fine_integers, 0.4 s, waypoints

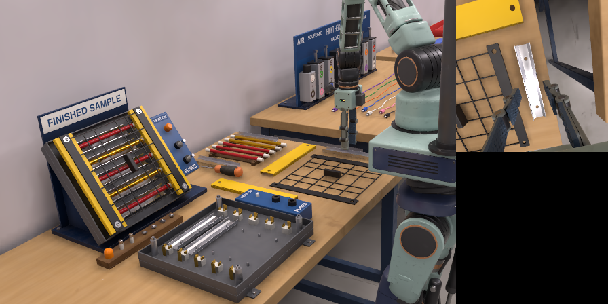R 359 -256 52, 0 0 -100, 5 -100 0, 48. Base. Camera -433 1346 714, 59 -72 -36, -79 -61 -8
35902,-25594,5223,-31391,-764,-36,4848,0,0,0

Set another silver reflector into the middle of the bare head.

36067,-25571,2674,-31409,-105,-37,4849,0,6,0
